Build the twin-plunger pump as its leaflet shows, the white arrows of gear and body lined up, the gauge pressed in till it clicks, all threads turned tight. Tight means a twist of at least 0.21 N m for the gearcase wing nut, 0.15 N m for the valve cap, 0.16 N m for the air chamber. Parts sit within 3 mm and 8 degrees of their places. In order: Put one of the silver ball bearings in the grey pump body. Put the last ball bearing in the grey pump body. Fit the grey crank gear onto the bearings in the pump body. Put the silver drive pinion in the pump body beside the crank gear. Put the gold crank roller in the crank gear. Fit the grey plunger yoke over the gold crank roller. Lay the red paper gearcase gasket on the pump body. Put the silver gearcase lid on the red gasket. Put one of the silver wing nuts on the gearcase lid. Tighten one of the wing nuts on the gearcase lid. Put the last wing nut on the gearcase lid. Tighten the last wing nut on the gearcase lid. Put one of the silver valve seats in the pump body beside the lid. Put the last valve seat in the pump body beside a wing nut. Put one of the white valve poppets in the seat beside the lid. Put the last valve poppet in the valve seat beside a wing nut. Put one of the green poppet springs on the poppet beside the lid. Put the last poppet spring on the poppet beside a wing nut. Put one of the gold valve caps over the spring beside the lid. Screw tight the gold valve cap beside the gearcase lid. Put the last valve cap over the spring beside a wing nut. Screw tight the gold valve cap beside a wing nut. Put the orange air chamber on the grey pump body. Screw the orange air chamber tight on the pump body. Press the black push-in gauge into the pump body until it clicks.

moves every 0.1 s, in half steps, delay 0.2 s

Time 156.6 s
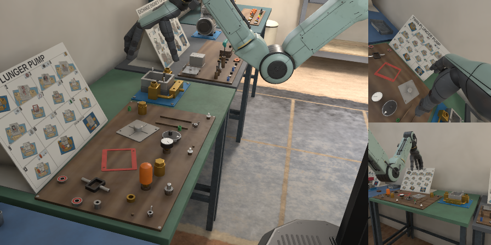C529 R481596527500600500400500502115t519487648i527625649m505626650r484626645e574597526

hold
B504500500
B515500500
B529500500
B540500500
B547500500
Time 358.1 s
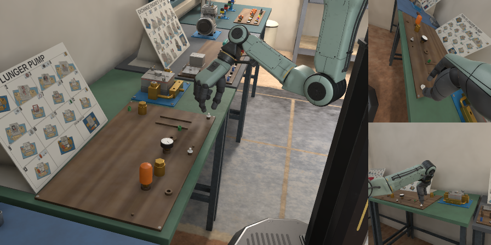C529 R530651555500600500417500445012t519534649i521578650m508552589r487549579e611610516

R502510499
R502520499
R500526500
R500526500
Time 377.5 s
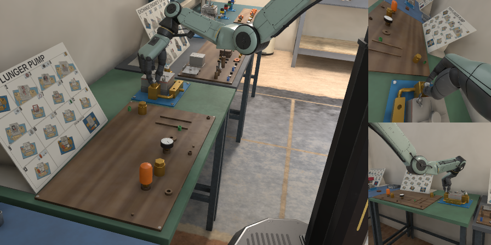C529 R478642594501600499428500431007t519536649i521572651m508554578r487551569e560588562

Rt500502500i500499500m500500503r500499506
Rt500503500i500497501m500500503
hold
Ri500498500m500499504
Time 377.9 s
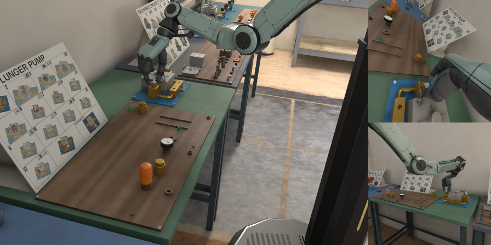C529 R478643594501600499428500431015t520533649i520580650m508553586r487548578e560588562

hold
hold
R500484500
R499466498
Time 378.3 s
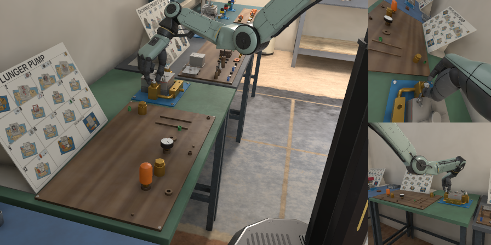C529 R478642594501600499428500431012t520534649i520578650m508552590r487548579e560588562

R495450491
R487446477
R470462454
R454488430500500500500
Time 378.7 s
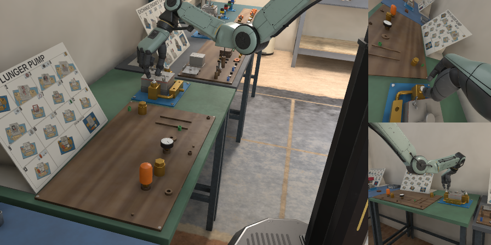C529 R477634593500600500428500431012t520534649i520578650m508552590r487548579e560588562

R445518416
R443540412
R451554422
R461558436
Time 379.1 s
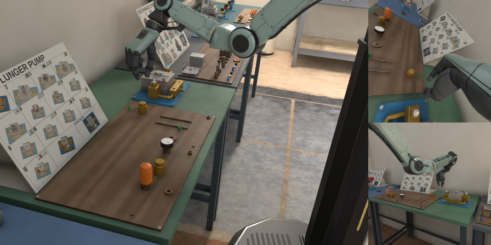C529 R467634577501600500428501431012t520534649i520578650m508552590r487548579e556589556

R472556455
R481554473
R491544488
R496530495
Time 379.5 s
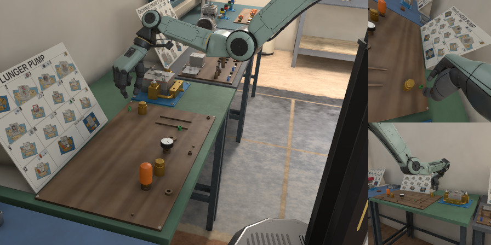C529 R459646565501600500428501431011t520534649i520578650m508552590r487548579e553589550

R500516500
R502506499501500502500
hold
hold
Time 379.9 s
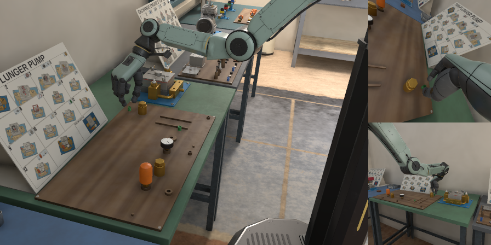C529 R458652563500600500428500431011t520534649i520578650m508552590r487548579e552589549

R499506503t500501500i500499500
R499516503t500503499i500497499m500500499
R501520502t500501500i500499500m500501500
R500518500t500502500i500498500
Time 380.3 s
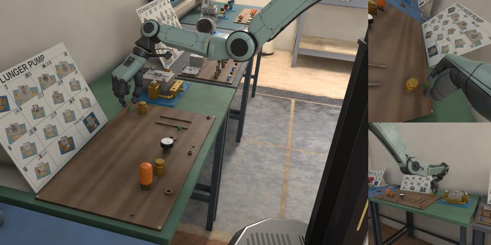C529 R458654564500600500428500431010t520535648i521577650m508552590r487548579e552589549

R500514500t500505499i501495499m500500497r500500497
R500510500t500499500i500501500m499500500r500500501
R500506500
Rm500500502
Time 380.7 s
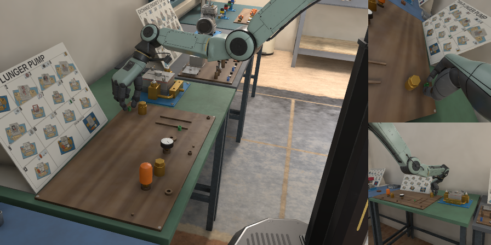C529 R458657564500600500428500431005t520539648i521573649m508553588r487548578e552589549

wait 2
Rt500503500i500498500
Rt500504500i500496500
Rt500504500
Rt499504500i500496500
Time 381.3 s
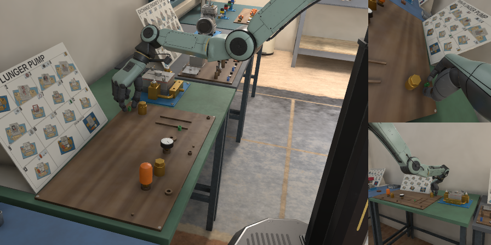C529 R458657564500600500428500431010t520536648i521577650m508553590r487548580e552589549

Rt500503500i501496500
Rt500503500
Rt500503500i500496500
Rt500499500i499500500
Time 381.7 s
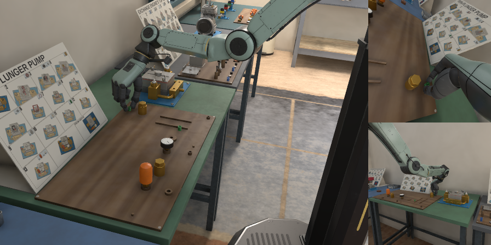C529 R458657564500600500428500431002t519541648i521572650m508553590r487548580e552589549

Rt500503499i500497499m500500499r500500499
Rt501507498i501493498m500499496r500500496
Ri501494498
Rt501507498i501494498m500500496r500500496
